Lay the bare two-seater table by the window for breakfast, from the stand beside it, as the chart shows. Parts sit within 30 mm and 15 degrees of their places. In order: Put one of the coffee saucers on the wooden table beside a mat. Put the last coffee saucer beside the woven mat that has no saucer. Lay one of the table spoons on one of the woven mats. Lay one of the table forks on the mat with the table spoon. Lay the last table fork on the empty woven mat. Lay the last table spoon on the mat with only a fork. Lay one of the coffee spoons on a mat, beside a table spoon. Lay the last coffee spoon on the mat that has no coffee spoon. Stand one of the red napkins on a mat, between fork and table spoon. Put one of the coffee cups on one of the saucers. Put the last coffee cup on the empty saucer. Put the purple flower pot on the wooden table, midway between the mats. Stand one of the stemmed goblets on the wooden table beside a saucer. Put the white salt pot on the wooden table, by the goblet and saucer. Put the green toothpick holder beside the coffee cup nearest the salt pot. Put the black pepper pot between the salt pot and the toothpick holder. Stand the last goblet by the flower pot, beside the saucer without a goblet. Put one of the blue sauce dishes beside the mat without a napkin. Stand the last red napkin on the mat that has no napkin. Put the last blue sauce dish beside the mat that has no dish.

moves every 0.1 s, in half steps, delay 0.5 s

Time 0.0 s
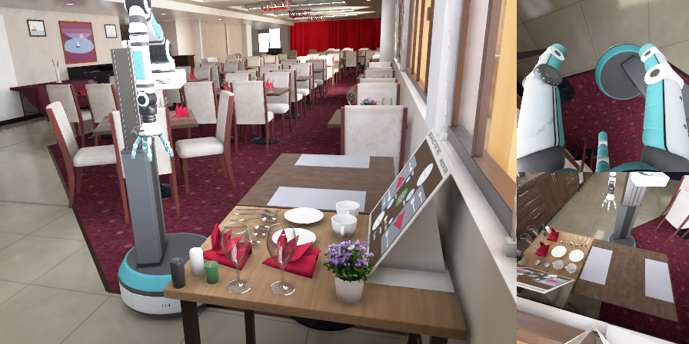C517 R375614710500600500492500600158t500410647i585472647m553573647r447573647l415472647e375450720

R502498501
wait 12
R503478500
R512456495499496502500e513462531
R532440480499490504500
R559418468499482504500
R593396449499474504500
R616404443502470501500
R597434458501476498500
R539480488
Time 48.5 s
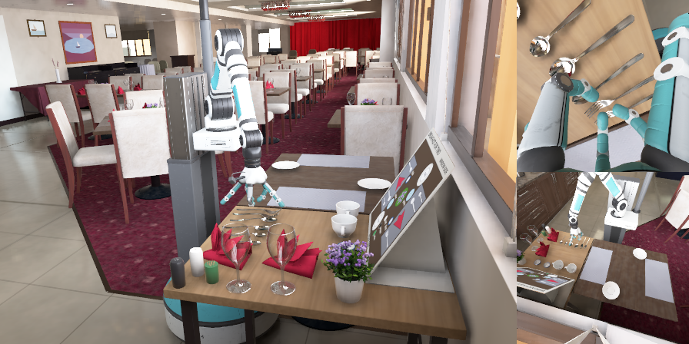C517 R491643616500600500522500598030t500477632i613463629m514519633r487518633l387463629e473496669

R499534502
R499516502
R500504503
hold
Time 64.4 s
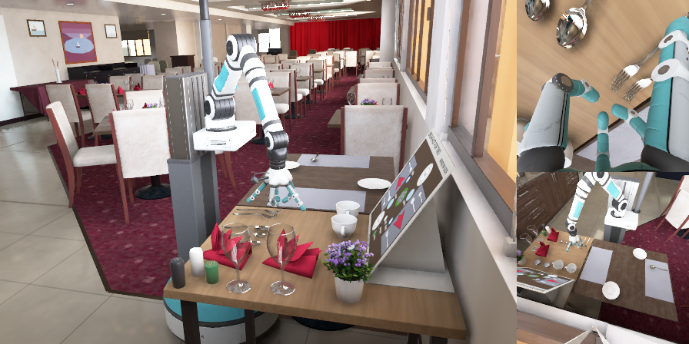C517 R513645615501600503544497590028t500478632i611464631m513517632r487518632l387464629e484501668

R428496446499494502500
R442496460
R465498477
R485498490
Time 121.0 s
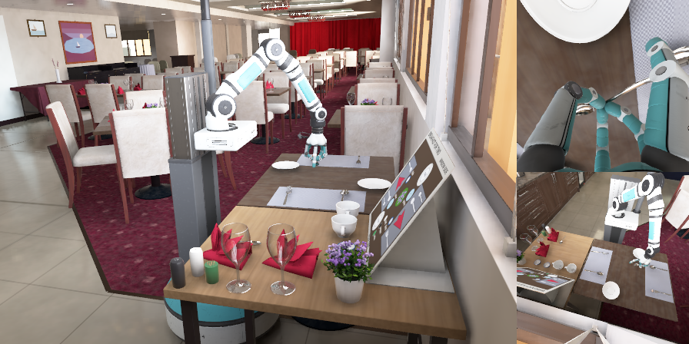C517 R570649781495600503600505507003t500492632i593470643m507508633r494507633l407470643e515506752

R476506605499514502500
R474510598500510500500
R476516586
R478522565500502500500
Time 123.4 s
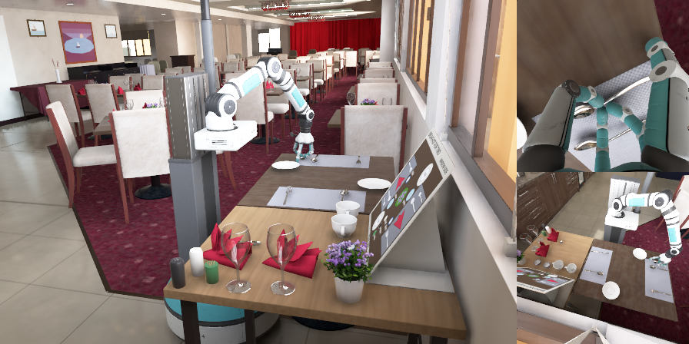C517 R560660833494600501599507485009t500488632i593470643m508511633r493509632l407470643e512527779

Ri505498496
Rl499499499
hold
hold
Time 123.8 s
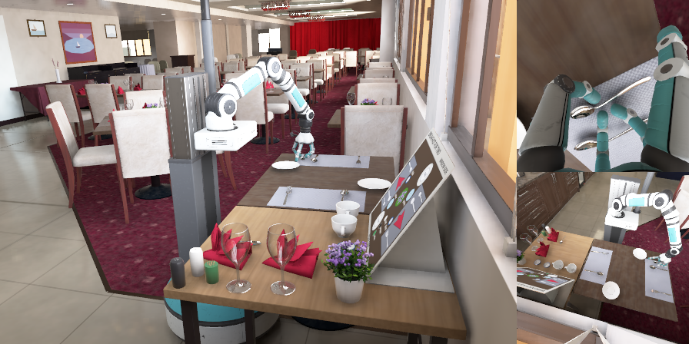C517 R560660833494600502599507485024t500480632i607465634m512516633r488516632l390464632e512527779

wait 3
R497498497
hold
hold
R498496499
R500494497t500498500m501502500r499502500
R501480496t500497500r498503500
R503464490m501502500
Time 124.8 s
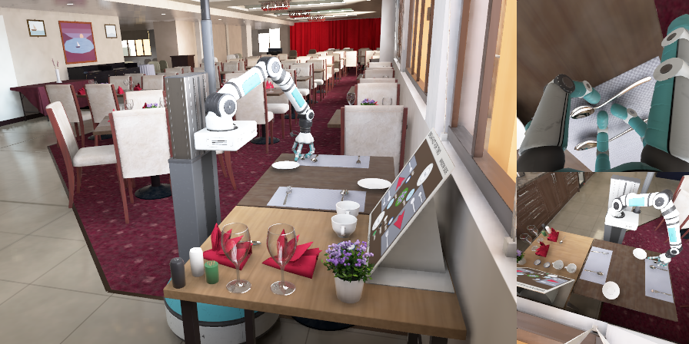C517 R560660833494600502599507485024t500480632i613463629m512516633r488516633l387463629e512527779

R509458466
R518462440500502500500
R524470417501506498500
R524478401501510498500
R523484392500512500500
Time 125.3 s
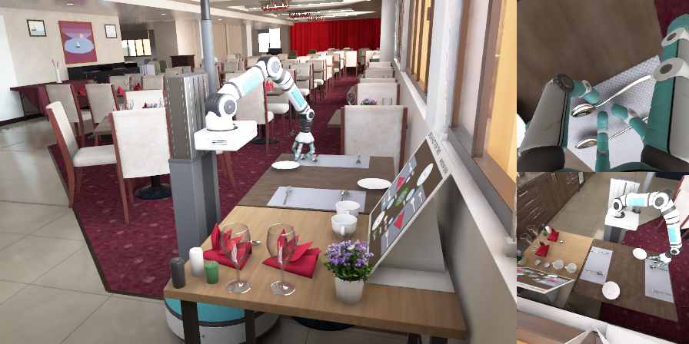C517 R561657833494600502599507485028t500478632i613463629m513518633r487518632l387463629e511524778

R522488391500516500500
R519490389500518500500
R516492389498520499500
R513494389498520499500
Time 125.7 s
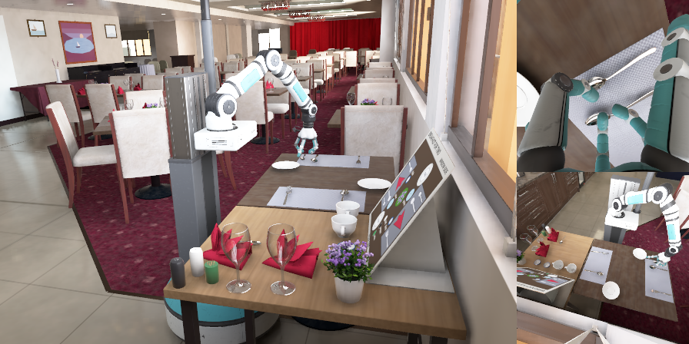C517 R564650821494600502598506483030t500477632i613463629m513518633r486519633l387463629e512517771

R507494390497520500500
R506496389497520500500
R503496389498520499500
R500496389498520499500
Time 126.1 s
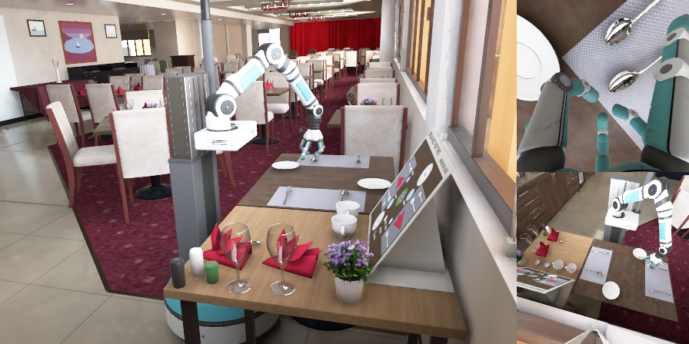C517 R569648798494600504596506472030t500477632i613463629m513518633r486519633l387463629e514510759

R496496388498520499500
R496496388498520499500
R493496388498520499500
R490498389498520499500
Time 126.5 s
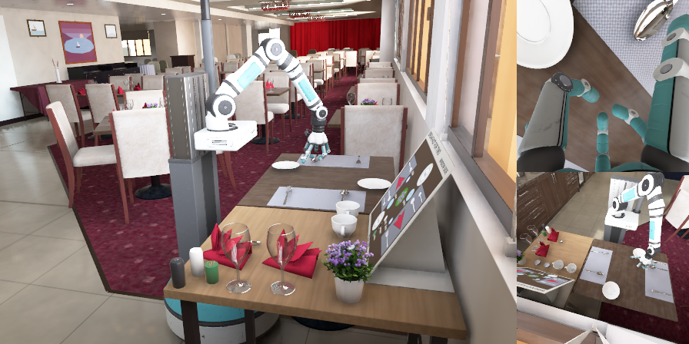C517 R572647774495600504590506457030t500477632i613463629m513518633r486519633l387463629e516505747

R487496389498520499500
R483496388498520499500
R480496388498520499500
R479496390497520500500
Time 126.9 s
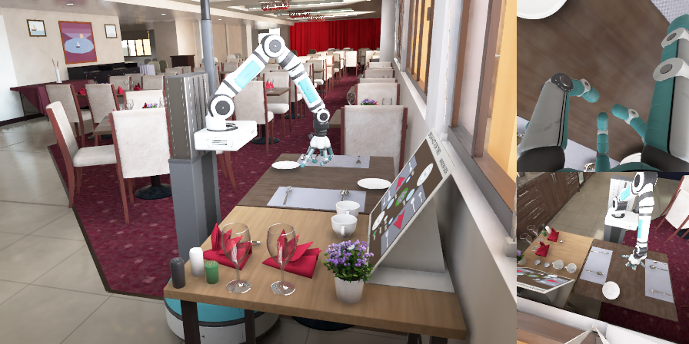C517 R572647749497600504583505444030t500477632i613463629m513518633r486519633l387463629e516501735

R475498392497520500500
R472498392497520500500
R472496392498520499500
R469496392498520499500
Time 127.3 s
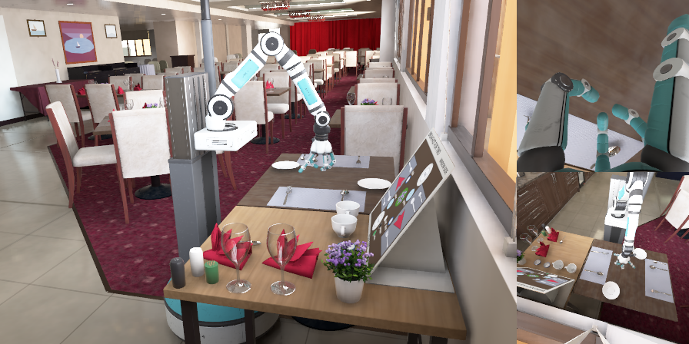C517 R569646722498600505572504431030t500477632i613463629m513518633r486519633l387463629e514498719

R466496393497520500500
R462496394497520500500
R461498396497520500500
R458498396498520499500
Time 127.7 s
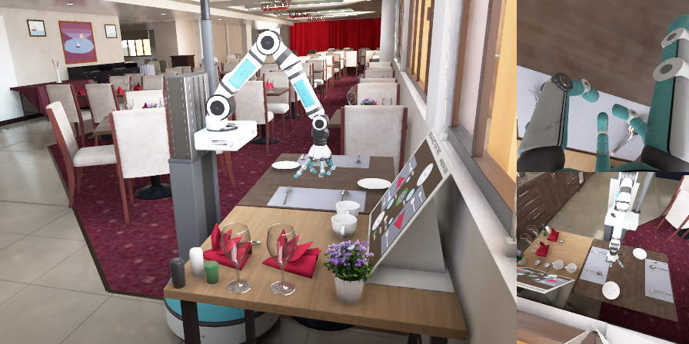C517 R565646701499600504562504422030t500477632i613463629m513518633r486519633l387463629e512497710

R457496398498520499500
R454496398497520500500
R451498398499520502500
R449498401499520502500
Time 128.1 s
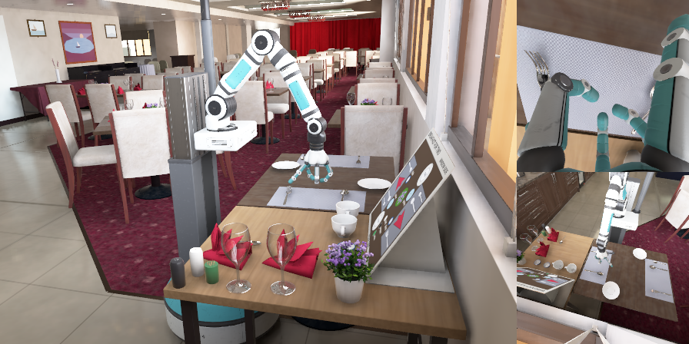C517 R557646675500600504548503412030t500477632i613463629m513518633r486519633l387463629e506497696

R448496403497520500500
R443496405497520500500
R441498405497520500500
R439498407497520500500
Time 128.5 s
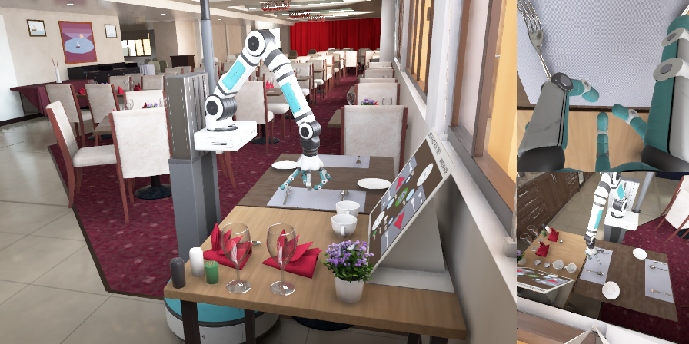C517 R547645653501600503534503406030t500477632i613463629m513518633r486519633l387463629e501499685

R438496408499520502500
R436496411499520502500
R434496413497520500500
R430498415497520500500
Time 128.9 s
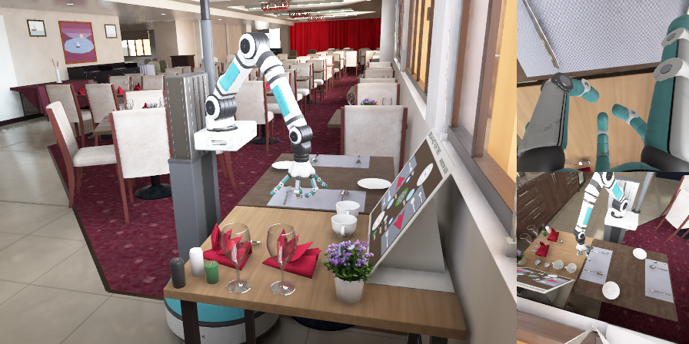C517 R537645634501600503521502402030t500477632i613463629m513518633r486519633l387463629e496500677

R427498415499520502500
R425496418499520502500
R425496421499520502500
R423496424499518502500
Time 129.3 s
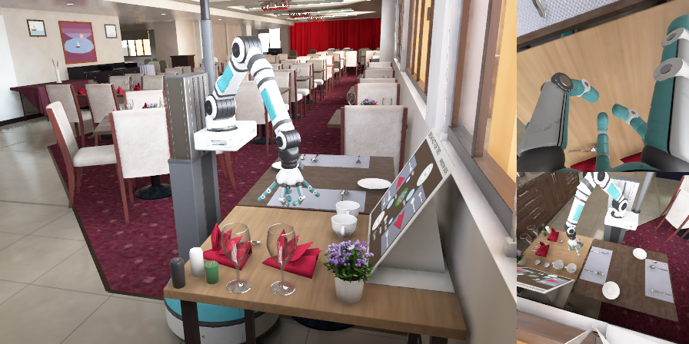C517 R524645614501600502506502400030t500477632i613463629m513518633r486519633l387463629e489503668

R420496424497516500500
R420496430497512500500
R425496436499506502500
R440496451499502502500
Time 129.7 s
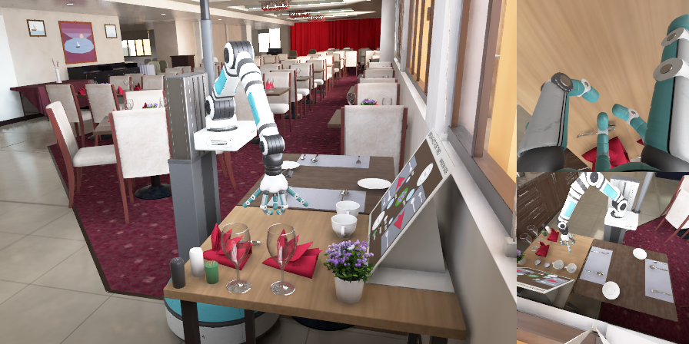C517 R506644592501600501489501401030t500477632i613463629m513518633r486519633l387463629e479509657

R455498466
R476496485
R491498498
hold
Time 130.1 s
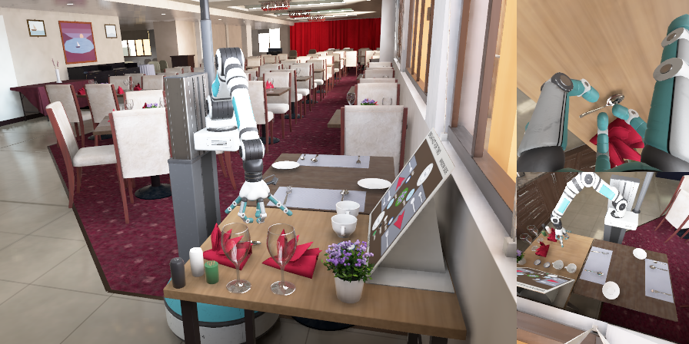C517 R489644576501600501479501402030t500477632i613463629m513518633r486519633l387463629e471515650

hold
hold
hold
hold
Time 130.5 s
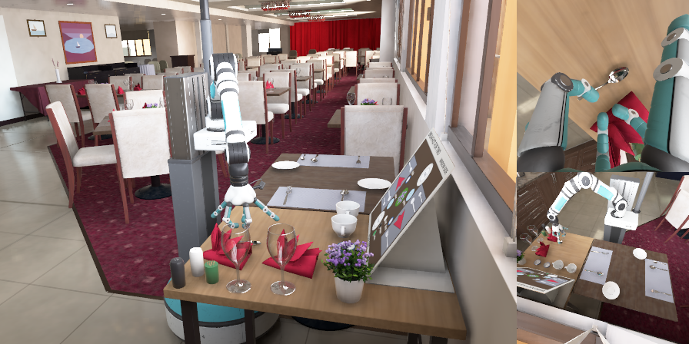C517 R481644570501600500478501402030t500477632i613463629m513518633r486519633l387463629e468517648

R502498504
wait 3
R499518504500502500500
R501540506
R502556504
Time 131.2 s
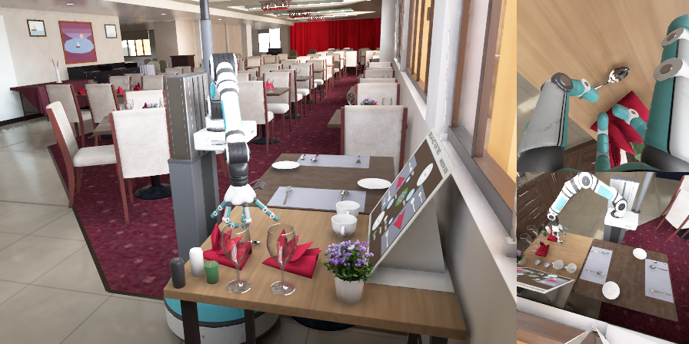C517 R481644570500600500478500402030t500477632i613463629m513518633r486519633l387463629e468517648

R502558504
R500548503
R500534503
R500516503
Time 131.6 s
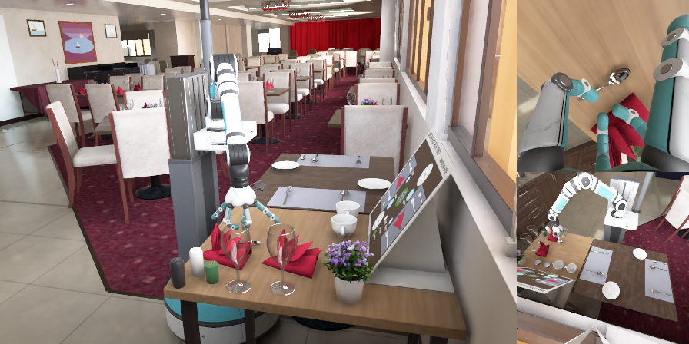C517 R482648571500600500477500403030t500477632i613463629m513518633r486519633l387463629e468520647

hold
hold
hold
R499498502
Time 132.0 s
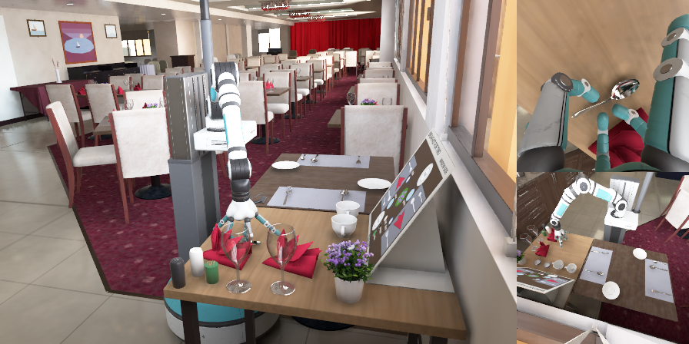C517 R482659571500600500477500403030t500477632i613463629m513518633r486519633l387463629e469526644

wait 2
Rt500503500m498497500r502497500
Rt500505500m497496500r503496500
Rm497496500r503496500
Rt500504501m497496500r503496500
Rt500504501m497496500r503496500
Rt500504500m497496500r503496500
Rt500505500m497496500r503496500
